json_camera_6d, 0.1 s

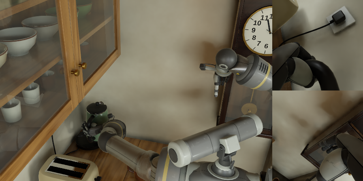R 329 -7 1209, -1 87 49, 27 -47 84, 81, tips 13 -10 103, 18 89 104, 3 90 105, -11 90 102, -24 88 86. L -290 184 1633, -78 -38 49, 62 -57 54, 0, tips 7 -37 101, 16 -30 100, 2 -42 106, -11 -37 102, -24 -59 92. Camera 1177, 1 -87 -49
{"right": {"position": [0.329, -0.007, 1.209], "rotation": [-0.963, -0.139, 0.231, 0.269, -0.474, 0.838], "gripper": 0.081, "thumb": [0.013, -0.010, 0.103], "index": [0.018, 0.089, 0.104], "middle": [0.003, 0.090, 0.105], "ring": [-0.011, 0.090, 0.102], "little": [-0.024, 0.088, 0.086]}, "left": {"position": [-0.290, 0.184, 1.633], "rotation": [-0.079, -0.726, -0.683, 0.616, -0.575, 0.539], "gripper": 0.000, "thumb": [0.007, -0.037, 0.101], "index": [0.016, -0.030, 0.100], "middle": [0.002, -0.042, 0.106], "ring": [-0.011, -0.037, 0.102], "little": [-0.024, -0.059, 0.092]}}

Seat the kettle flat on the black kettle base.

{"right": {"position": [0.331, -0.007, 1.207], "rotation": [-0.963, -0.140, 0.230, 0.269, -0.474, 0.838], "gripper": 0.081, "thumb": [0.013, -0.010, 0.103], "index": [0.018, 0.089, 0.104], "middle": [0.003, 0.090, 0.105], "ring": [-0.011, 0.090, 0.102], "little": [-0.024, 0.088, 0.086]}, "left": {"position": [-0.318, 0.187, 1.629], "rotation": [-0.074, -0.700, -0.710, 0.506, -0.640, 0.578], "gripper": 0.000, "thumb": [0.017, -0.066, 0.085], "index": [0.016, -0.026, 0.098], "middle": [0.005, -0.030, 0.099], "ring": [-0.010, -0.034, 0.100], "little": [-0.025, -0.054, 0.092]}}
